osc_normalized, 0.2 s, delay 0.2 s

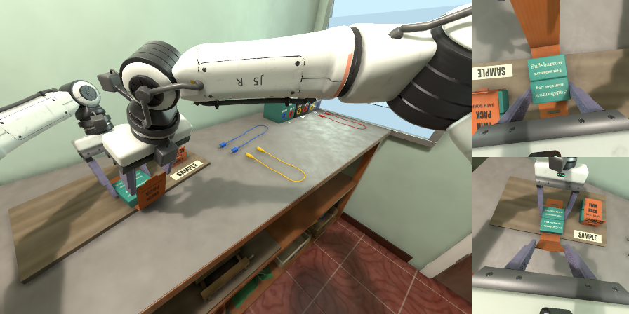R 456 189 130, 30 40 -87, 80 -60 0, 76. L 550 313 32, -16 -21 -97, -80 60 0, 92. Base. Camera 158 -2 389, 83 -2 -56, -2 -100 0

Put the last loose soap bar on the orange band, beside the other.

[0.139, 0.184, 0.009, 0.091, -0.066, 0.001, -0.16, 0.000, 0.000, 0.000, 0.000, 0.000, 0.000, -0.37, 0.000, 0.000, 0.000]
